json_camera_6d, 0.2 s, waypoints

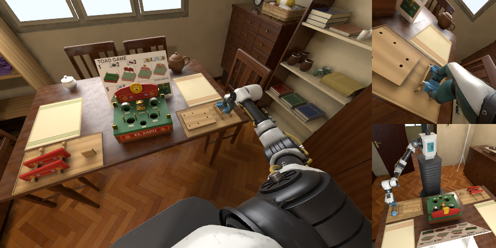R 242 -87 874, -1 64 77, -36 -72 59, 11, tips 15 31 124, 23 58 126, 6 57 125, -10 43 56, -22 42 51. Base. Head -30 48. Camera 684, 2 -64 -77
{"arm": {"position": [0.242, -0.087, 0.874], "rotation": [-0.931, 0.272, -0.243, -0.365, -0.720, 0.590], "gripper": 0.011, "thumb": [0.015, 0.031, 0.124], "index": [0.023, 0.058, 0.126], "middle": [0.006, 0.057, 0.125], "ring": [-0.010, 0.043, 0.056], "little": [-0.022, 0.042, 0.051]}, "base": [0.000, 0.000, 0.000], "head": [-0.523, 0.840]}

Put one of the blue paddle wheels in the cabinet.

{"arm": {"position": [0.243, -0.087, 0.874], "rotation": [-0.931, 0.271, -0.245, -0.365, -0.716, 0.596], "gripper": 0.000, "thumb": [0.016, 0.044, 0.121], "index": [0.022, 0.048, 0.122], "middle": [0.006, 0.052, 0.123], "ring": [-0.010, 0.043, 0.056], "little": [-0.021, 0.041, 0.052]}, "base": [-0.017, -0.011, 0.153], "head": [-0.521, 0.840]}
